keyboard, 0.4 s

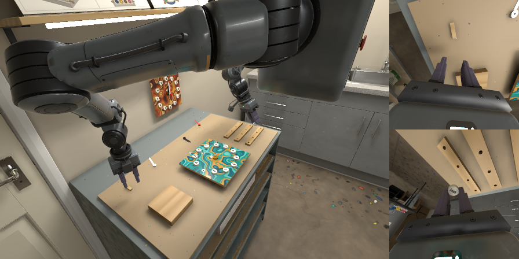R 288 516 897, 44 88 -16, -36 34 87, 23. L -277 529 522, 0 100 0, 85 0 52, 36. Base. Camera 633, -4 52 85, 100 7 0

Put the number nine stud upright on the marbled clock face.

R> a80 f1 s75 k2 q14 j7 x23
